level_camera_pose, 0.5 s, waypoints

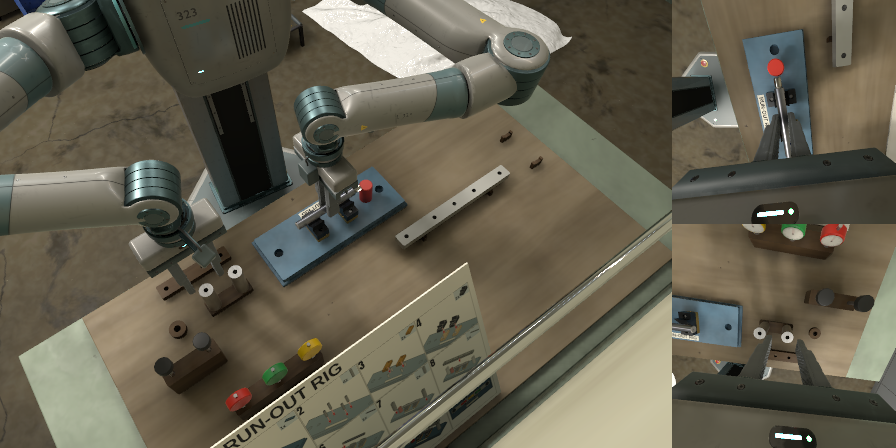R -258 836 383, 0 100 0, -81 0 -59, 45. L -45 889 554, 0 100 0, 58 0 -81, 16. Base. Camera 977, -3 87 50, 100 4 0
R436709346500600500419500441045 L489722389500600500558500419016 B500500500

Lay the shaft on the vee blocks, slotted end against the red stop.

L489723389500600500558500419008
